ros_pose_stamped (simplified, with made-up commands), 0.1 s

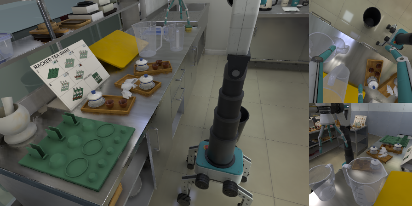R 408 -540 1133, 0 0 -100, 0 100 0, 175, tips 0 -96 200, 83 48 200, -83 48 200. Base. Camera 57 876 1475, 32 -74 -59, -94 -33 -9
pose: {position: {x: 0.4084, y: -0.5401, z: 1.1325}, orientation: {x: 0.000, y: 1.000, z: -0.001, w: 0.000}}
gripper: {position: 0.1749}
thumb: {thumb_x: 0.0000, thumb_y: -0.0962, thumb_z: 0.1996}
index: {index_x: 0.0832, index_y: 0.0480, index_z: 0.1996}
middle: {middle_x: -0.0832, middle_y: 0.0480, middle_z: 0.1996}
base: {forward: 0.0000, left: 0.0000, turn_left: 0.000}

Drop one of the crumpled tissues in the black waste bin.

pose: {position: {x: 0.4091, y: -0.5376, z: 1.1329}, orientation: {x: 0.000, y: 1.000, z: -0.002, w: -0.001}}
base: {forward: -0.0222, left: 0.0252, turn_left: -0.009}
